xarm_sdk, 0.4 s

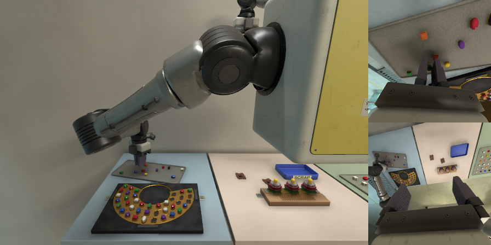R 526 46 569, 0 0 -100, 0 -100 0, 94. L 479 502 50, 1 0 -100, -63 -78 -1, 13. Camera -340 317 456, 97 -2 -25, -2 -100 1
right.set_servo_cartesian([525.6, 45.8, 569.3, -180.0, 0.0, 0.0])
right.set_gripper_position(850)
left.set_servo_cartesian([479.2, 501.7, 50.0, -179.6, -0.2, -38.9])
left.set_gripper_position(118)

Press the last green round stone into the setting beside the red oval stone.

right.set_servo_cartesian([525.2, 45.6, 569.0, -180.0, 0.0, 0.0])
left.set_servo_cartesian([399.3, 441.8, 64.5, -180.0, 0.0, -38.0])
left.set_gripper_position(0)
